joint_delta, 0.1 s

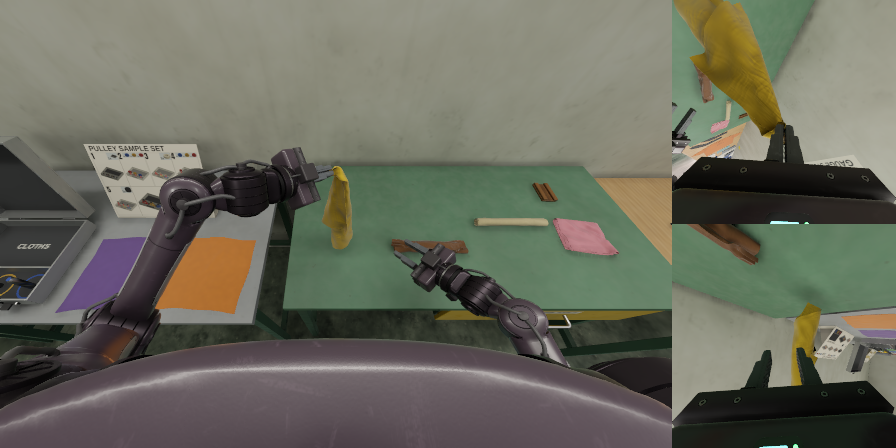R joints -38 27 12 123 -36 -3 6, 416 -191 1079, 73 56 -39, -67 70 -25, 35. L joints 22 32 -21 128 -55 -40 27, 512 21 1279, 67 -60 -42, 71 36 61, 2. Torso joints 943. Base. Head 0 56. Camera 125 -1 1642, 56 0 -83, 0 -100 0

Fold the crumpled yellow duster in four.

R491488505494499534509500 L483517502523560498410499 B500500500
